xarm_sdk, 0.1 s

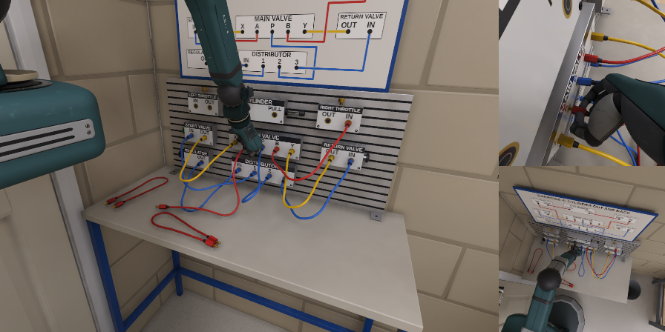R 683 14 165, 52 56 -64, 3 -76 -65, 1, tips 18 34 106, 19 56 109, 6 44 70. Camera -59 -391 466, 81 43 -39, 47 -88 2
arm.set_servo_cartesian([683.1, 13.8, 164.9, -134.8, -24.4, -20.6])
arm.set_gripper_position(12)
arm.move_thumb(18.1, 33.8, 106.1)
arm.move_index(18.8, 56.3, 108.8)
arm.move_middle(6.3, 43.9, 69.5)

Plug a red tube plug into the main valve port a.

arm.set_servo_cartesian([682.5, 13.4, 164.4, -134.8, -24.4, -20.6])
arm.set_gripper_position(0)
arm.move_thumb(20.1, 53.9, 94.0)
arm.move_index(22.7, 35.2, 93.6)
arm.move_middle(6.3, 43.9, 66.6)
